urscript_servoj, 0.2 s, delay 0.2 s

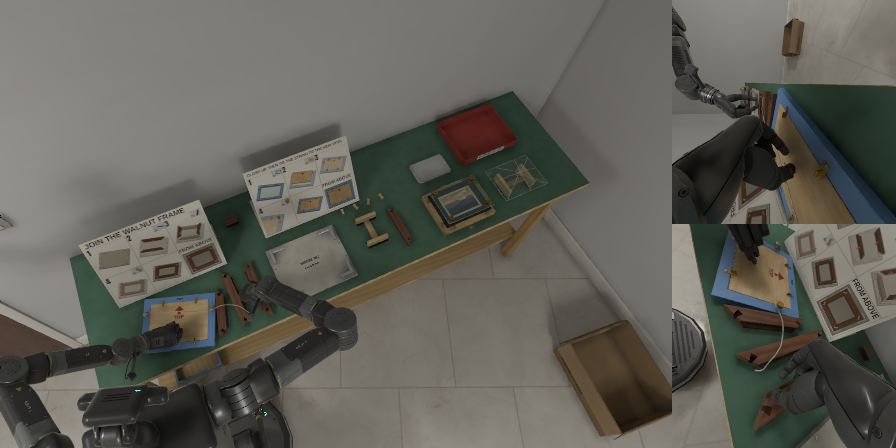R joints 34 79 -60 113 75 -44 -9, 349 -341 44, -14 -11 -98, 74 65 -18, 7, tips 15 31 124, 16 62 125, 6 43 74, -10 40 66, -22 40 59. L joints 85 23 -130 106 -18 -12 44, 388 -43 33, 58 -29 -77, 44 90 0, 5, tips 15 -33 124, 15 -62 125, 6 -44 75, -10 -40 66, -21 -39 59. Torso joints 391. Base. Camera -244 -359 1709, 41 -21 -89, -43 -90 1
servoj([0.5874, 1.3762, -1.0412, 1.9686, 1.3151, -0.7738, -0.1658]) # right
rq_move(237) # right
set_thumb([0.015, 0.031, 0.124]) # right
set_index([0.016, 0.062, 0.125]) # right
set_middle([0.006, 0.043, 0.074]) # right
set_ring([-0.010, 0.040, 0.066]) # right
set_little([-0.022, 0.040, 0.059]) # right
servoj([1.4904, 0.3997, -2.2686, 1.8445, -0.3104, -0.2088, 0.7691]) # left
rq_move(241) # left
set_thumb([0.015, -0.033, 0.124]) # left
set_index([0.015, -0.062, 0.125]) # left
set_middle([0.006, -0.044, 0.075]) # left
set_ring([-0.010, -0.040, 0.066]) # left
set_little([-0.021, -0.039, 0.059]) # left
set_torso([0.391])
set_base([0.000, 0.000, 0.0000])

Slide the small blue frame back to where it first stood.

servoj([0.5167, 1.4964, -1.0375, 2.0717, 1.2319, -0.5049, 0.0044]) # right
rq_move(210) # right
set_thumb([0.015, 0.024, 0.124]) # right
set_index([0.015, 0.068, 0.125]) # right
set_little([-0.021, 0.040, 0.059]) # right
servoj([1.5772, 0.4165, -2.2952, 1.9022, -0.2008, -0.2538, 0.8252]) # left
rq_move(206) # left
set_thumb([0.015, -0.024, 0.124]) # left
set_index([0.015, -0.071, 0.125]) # left
set_middle([0.006, -0.044, 0.074]) # left
set_ring([-0.010, -0.040, 0.065]) # left
